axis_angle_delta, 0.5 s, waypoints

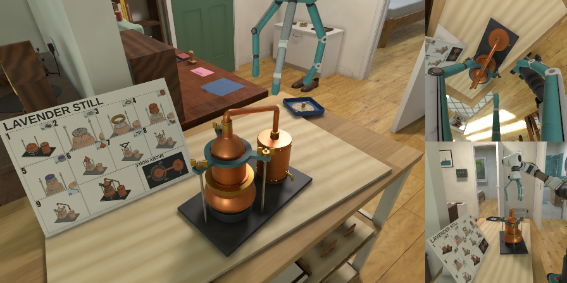R 453 -116 1101, 1 16 -99, -100 0 -1, 110, tips 0 -61 199, 53 31 199, -53 31 200. Base. Camera 145 322 1329, 63 -51 -58, -66 -75 -7

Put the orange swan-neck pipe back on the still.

position: -7.0 -2.4 0.8; rotation: -1.00 0.07 0.00 9.0; gripper: 11.1; thumb: 0.0 -0.1 0.0; index: 0.0 0.1 0.0; middle: 0.0 0.1 0.0
base: 0.0 0.0 0.0
